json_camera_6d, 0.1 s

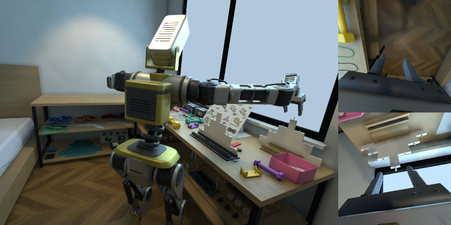R 724 -4 986, 35 83 44, -45 -26 85, 67. L -177 -48 1384, -8 96 26, -96 0 -28, 50. Base. Camera 471, 8 -96 -25
{"right": {"position": [0.724, -0.004, 0.986], "rotation": [-0.818, 0.501, -0.284, -0.454, -0.258, 0.853], "gripper": 0.067}, "left": {"position": [-0.177, -0.048, 1.384], "rotation": [0.269, 0.268, -0.925, -0.960, -0.004, -0.280], "gripper": 0.050}, "base": [0.000, 0.000, 0.000]}

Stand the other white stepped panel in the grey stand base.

{"right": {"position": [0.732, 0.017, 0.997], "rotation": [-0.818, 0.500, -0.285, -0.454, -0.258, 0.853], "gripper": 0.067}, "left": {"position": [-0.177, -0.048, 1.384], "rotation": [0.269, 0.268, -0.925, -0.960, -0.004, -0.280], "gripper": 0.050}, "base": [0.000, 0.000, 0.000]}
